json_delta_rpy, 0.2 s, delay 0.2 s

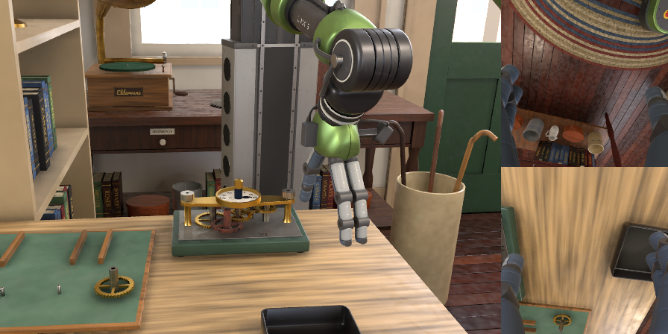R 651 -210 141, -1 0 -100, 100 0 -1, 126, tips 0 -75 146, 12 74 147, -12 74 147. L 646 284 125, 0 -1 -100, -100 0 0, 126, tips 0 75 145, 12 -74 147, -12 -74 147. Base. Camera 1267 -556 441, -89 33 -32, 34 94 2

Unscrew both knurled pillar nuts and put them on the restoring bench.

{"right": {"position": {"x": -2.2, "y": -1.9, "z": 1.5}}, "left": {"position": {"x": -2.7, "y": -1.7, "z": 2.0}, "rotation": {"roll": 0.1, "pitch": -0.1, "yaw": 0.0}}, "base": {"forward": -1.0, "left": -1.0, "turn_left": 0.0}}
